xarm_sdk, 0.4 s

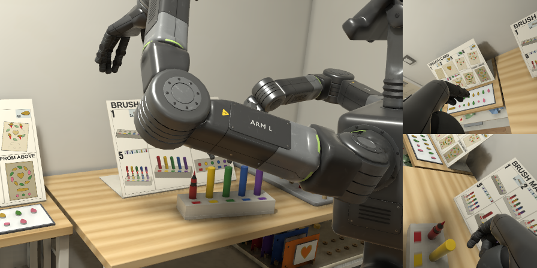R 483 -73 159, 3 1 -100, 96 27 3, 22, tips 15 21 124, 15 72 125, 6 44 69, -10 40 62, -22 41 55. L 499 283 417, 0 0 -100, -100 0 0, 96, tips 15 12 123, 21 -106 124, 4 -106 125, -13 -107 122, -28 -104 102. Base. Camera -176 999 543, 55 -80 -25, -81 -58 8
right.set_servo_cartesian([483.4, -73.2, 159.0, 178.1, -0.3, 105.6])
right.set_gripper_position(192)
right.move_thumb(14.9, 21.0, 124.0)
right.move_index(15.1, 71.7, 125.1)
right.move_middle(6.2, 43.7, 69.1)
right.move_ring(-10.2, 39.8, 61.6)
right.move_little(-22.2, 40.6, 55.0)
left.set_servo_cartesian([499.1, 283.4, 417.3, 179.9, -0.1, -90.0])
left.set_gripper_position(850)
left.move_thumb(15.0, 12.0, 123.1)
left.move_index(21.1, -105.7, 124.2)
left.move_middle(4.0, -106.2, 125.3)
left.move_ring(-12.6, -106.9, 121.5)
left.move_little(-28.2, -104.4, 102.2)
base.move(0.0, 0.0, 0.0)

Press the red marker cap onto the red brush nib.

right.set_servo_cartesian([455.8, -168.9, 161.3, 178.4, -0.1, 96.0])
right.move_thumb(15.0, 21.3, 124.0)
right.move_index(14.5, 72.6, 124.9)
right.move_middle(6.0, 43.6, 74.3)
right.move_ring(-10.2, 40.0, 65.2)
right.move_little(-21.0, 39.1, 58.9)
left.set_servo_cartesian([498.9, 281.7, 417.6, 179.9, 0.1, -90.0])
base.move(0.1, 0.0, 0.0)
